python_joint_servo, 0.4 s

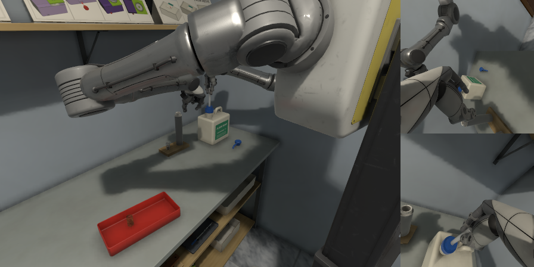R joints 43 26 -36 92 15 -83 52, 757 -170 312, 7 0 -100, 99 -12 7, 3, tips 16 38 134, 26 58 136, 7 57 135, -10 44 64. L joints 51 52 -68 124 47 -45 -16, 584 62 308, 48 -3 -87, 6 100 0, 25, tips 14 -22 134, 16 -80 136, 7 -47 80, -11 -44 71. Torso joints 915. Base. Camera -183 546 629, 74 -51 -44, -57 -82 0
right.servo_j([0.757, 0.457, -0.631, 1.603, 0.270, -1.446, 0.913])
right.gripper.move(0.003)
right.move_thumb(0.016, 0.038, 0.134)
right.move_index(0.026, 0.058, 0.136)
right.move_middle(0.007, 0.057, 0.135)
right.move_ring(-0.010, 0.044, 0.064)
left.servo_j([0.892, 0.911, -1.180, 2.164, 0.819, -0.791, -0.282])
left.gripper.move(0.025)
left.move_thumb(0.014, -0.022, 0.134)
left.move_index(0.016, -0.080, 0.136)
left.move_middle(0.007, -0.047, 0.080)
left.move_ring(-0.011, -0.044, 0.071)
torso.move(0.915)
base.move(0.000, 0.000, 0.000)

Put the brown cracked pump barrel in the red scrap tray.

right.servo_j([0.754, 0.508, -0.578, 1.694, 0.319, -1.521, 0.881])
right.gripper.move(0.000)
right.move_thumb(0.016, 0.045, 0.132)
right.move_index(0.025, 0.054, 0.134)
right.move_middle(0.007, 0.053, 0.133)
right.move_ring(-0.010, 0.045, 0.062)
left.servo_j([0.993, 0.696, -1.212, 1.924, 0.840, -0.785, -0.324])
left.move_index(0.016, -0.079, 0.136)
left.move_ring(-0.011, -0.044, 0.070)
